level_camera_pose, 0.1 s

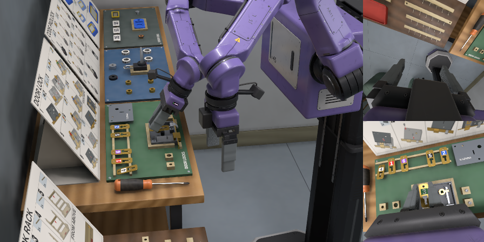R -93 932 1543, -54 84 -6, -12 0 99, 25. L 75 750 1115, 0 100 0, -27 0 96, 94. Base. Camera 993, -1 51 86, 100 1 0
R477733636446584494488500599025 L519688529500600500473500596094 B500500500

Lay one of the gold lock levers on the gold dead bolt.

R479735636446584494488500599000
